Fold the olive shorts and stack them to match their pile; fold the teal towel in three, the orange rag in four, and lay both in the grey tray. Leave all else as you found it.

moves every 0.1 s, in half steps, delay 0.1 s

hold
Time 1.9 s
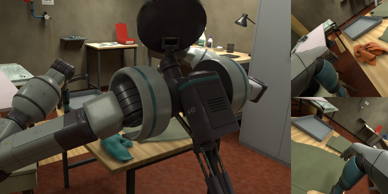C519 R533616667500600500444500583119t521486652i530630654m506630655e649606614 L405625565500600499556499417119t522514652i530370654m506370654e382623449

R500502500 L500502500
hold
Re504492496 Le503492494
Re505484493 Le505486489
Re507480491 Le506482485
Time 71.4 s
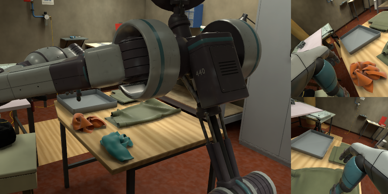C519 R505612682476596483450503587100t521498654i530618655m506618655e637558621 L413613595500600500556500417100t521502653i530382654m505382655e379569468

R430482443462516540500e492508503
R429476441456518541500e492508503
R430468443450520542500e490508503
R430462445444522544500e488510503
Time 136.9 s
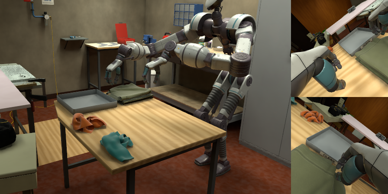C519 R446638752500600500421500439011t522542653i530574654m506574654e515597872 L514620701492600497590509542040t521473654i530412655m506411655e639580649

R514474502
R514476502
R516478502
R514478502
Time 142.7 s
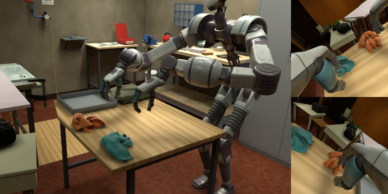C519 R458629633497600497421496439040t521528653i530588654m506588654e498602761 L503626586493600496587508549045t521475653i530409655m506410655e638577558

R539502435e508510443 L512512446500496500500
R538500438498500502500e510508443 L510510447500496500500
R538502440498500502500e510508445 L511512449500496500500
R536502442e510506447 L511510449500496500500
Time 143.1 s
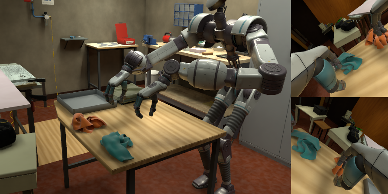C519 R466629619496600497421495439040t521528653i530588654m506588654e500604749 L505629574492600496585509551045t521475653i530409655m506410655e643577557

R536504444498500502500e513506448 L509510453500496500500
R532502446e513504450 L507508455500496500500
R533502450498500502500e511502455 L509508457498496500500
R529502455 L510508461498496500500
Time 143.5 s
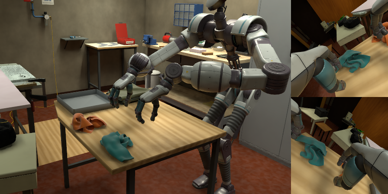C519 R473630607495600496421493439040t521528653i530588654m506588654e502605738 L507631564493600496584508554045t521475653i530409655m506410655e647576556

R528500459 L508508465
R524500463 L507506469500498500500
R519502468498500502500 L505506473500498500500
R512502481 L502502484
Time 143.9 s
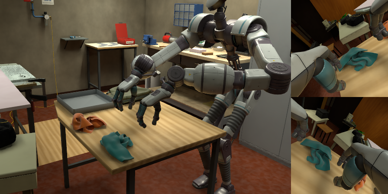C519 R479630598494600495421492439040t521528653i530588654m506588654e504605729 L509632556493600495583509555045t521475653i530409655m506410655e649575556

hold
hold
hold
R499500494496500502500 L498500498499500506500t500497500i500502500m500502500
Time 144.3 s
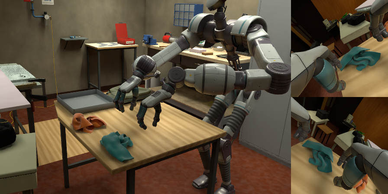C519 R480630595493600495421491439040t521528653i530588654m506588654e505606727 L509633554493600495582509556045t521475653i530409655m506410655e650575555

R501500488492498505500 L496502496497502510500t500496500m500501500
R502502486491498507500 L493504495497504512500t501491498i500505499m500503499
R500502484489498507500 L491504495497504512500t500499500i500501500m500501500
R498504482487498509500 L491506493496504515500t500502500
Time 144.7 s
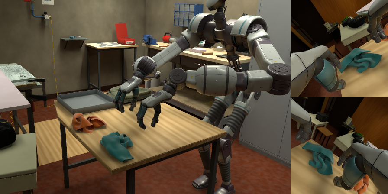C519 R480630593490599490422486439040t521528653i530588654m506588654e506607728 L508633553487599494583514555038t522470653i530412654m506411654e652577556

R496506482487496509500 L491508495496504517500
R496508482485496510500 L489512495496506519500
R496508480485496510500e505512512 L487512493494506519500e517514504
R494512479483496512500e507514511 L487516491494506519500
